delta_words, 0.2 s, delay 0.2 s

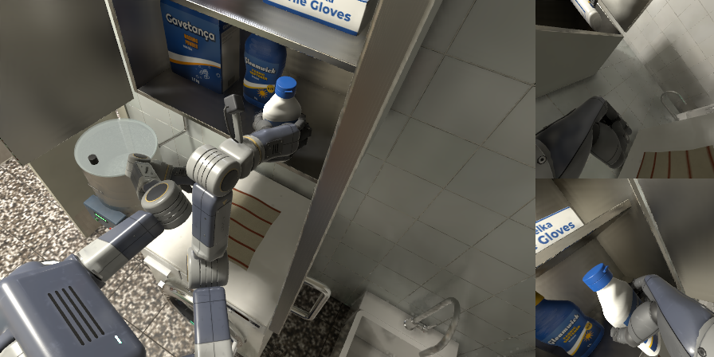R 63 480 534, 1 35 94, 100 0 -1, 69, tips 15 11 124, 20 95 126, 3 95 125, -13 96 122, -28 93 107. L -120 907 622, 62 79 -3, -79 62 4, 0, tips 21 -44 80, 18 -47 124, 6 -44 74, -10 -40 66, -22 -39 60. Camera 1187, 6 79 61, 100 -8 0

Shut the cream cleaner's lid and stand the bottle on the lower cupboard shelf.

R right 38 down 7 away 64 tipaway 0 close 15t502528495i502488501m501489500r501495500 L right 0t500499501i500499501m500500500r500500500l500500500
